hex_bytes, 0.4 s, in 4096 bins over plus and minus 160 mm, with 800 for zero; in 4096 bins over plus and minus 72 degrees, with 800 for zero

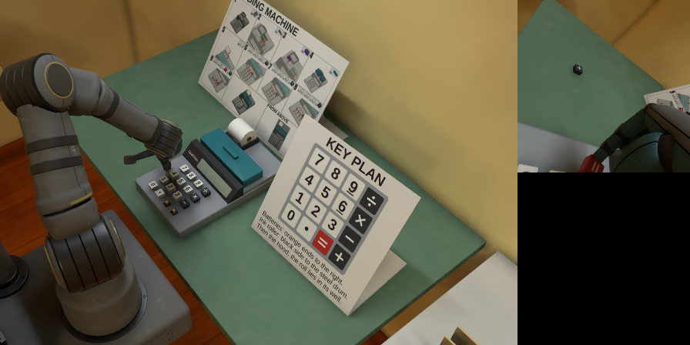R -205 1018 931, 1 100 0, -12 0 99, 5, tips 13 27 104, 13 53 105, 6 37 54. Base. Camera 1101, 1 75 66, 100 -1 0

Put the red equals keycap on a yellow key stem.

89E5178B17F9801587FFF800800800800800800800800800800800800
